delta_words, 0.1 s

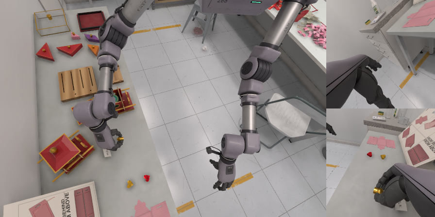R -131 705 164, 33 91 26, 8 25 -96, 14, tips 15 32 124, 22 60 125, 5 63 125, -12 41 57, -27 39 53. L 328 755 16, 0 100 0, -10 0 100, 96, tips 15 12 123, 26 -105 124, 5 -106 125, -16 -106 122, -40 -102 103. Base. Camera 1570, 9 90 42, 99 -10 0

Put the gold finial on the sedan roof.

R left 19 up 14 away 13 tipaway 6 cw 5 tipleft 6 close 14t502516495i499492498m500491497r500501499l500500499 L right 0 tipaway 0
